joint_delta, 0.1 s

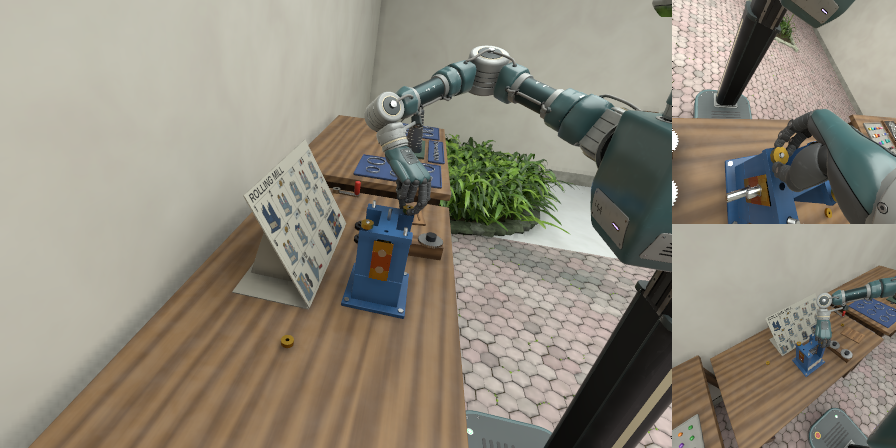R joints 110 42 -119 95 -39 79 76, 448 -117 980, 0 0 -100, -79 61 0, 15, tips 14 32 123, 25 63 124, 4 61 124, -9 40 61, -21 39 55. Torso joints 684. Base. Camera 473 690 1362, 15 -86 -49, -97 -22 8

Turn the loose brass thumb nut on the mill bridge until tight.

R533562468564504366659485t506535483i496483493m502484493r500500498l500500498 B500500500
